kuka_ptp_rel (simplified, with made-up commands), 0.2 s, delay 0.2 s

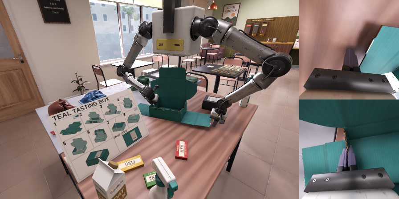R joints 21 31 -88 106 62 -88 64, 103 -107 77, -64 -6 -76, -20 98 9, 2. L joints 10 69 -104 108 -10 -30 -65, 40 363 19, 3 -17 -98, 21 -96 17, 0. Torso joints 644. Base. Camera 940 521 613, -69 -57 -44, -63 78 -3

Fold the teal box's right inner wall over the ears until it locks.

R: GRIP(0.1)
L: PTP_REL {A1 -3.74, A2 0.75, A3 4.62, A4 -0.95, A5 -7.36, A6 8.09, A7 5.26}
